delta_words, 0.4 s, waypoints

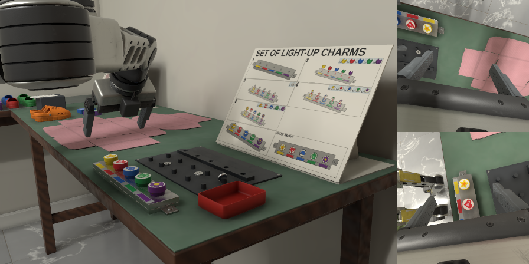R -183 156 778, -35 77 54, 84 0 55, 110. L -281 31 937, 0 100 0, -55 0 84, 110. Base. Camera 1051, -1 22 98, 100 3 0

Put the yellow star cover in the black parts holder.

R left 4 down 9 away 7 close 39 L up 1 B500500500
